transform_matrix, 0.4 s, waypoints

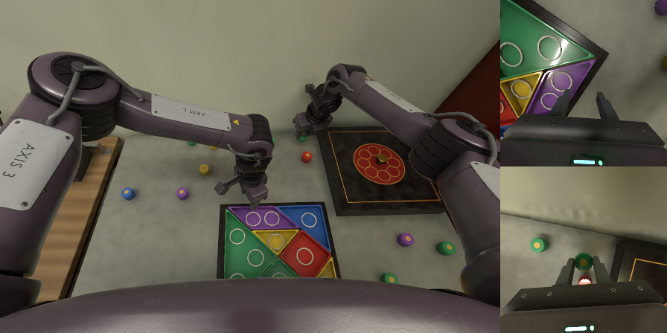R 669 -209 873, 24 8 -97, 27 -96 -1, 35. L 427 -8 860, -2 4 -100, 89 45 0, 50. Base. Camera 128 -4 1499, 54 -1 -84, -3 -100 0
right matrix: 0.931 0.272 0.243 0.669 0.261 -0.962 0.076 -0.209 0.255 -0.007 -0.967 0.873; gripper: 0.035
left matrix: -0.448 0.894 -0.024 0.427 0.893 0.448 0.038 -0.008 0.045 -0.005 -0.999 0.860; gripper: 0.050
base: 0.000 0.000 0.000

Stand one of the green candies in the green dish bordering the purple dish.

right matrix: 0.885 0.404 0.230 0.597 0.388 -0.915 0.109 -0.178 0.255 -0.007 -0.967 0.879; gripper: 0.032
left matrix: -0.914 0.394 -0.098 0.454 0.392 0.919 0.039 0.048 0.105 -0.003 -0.994 0.860
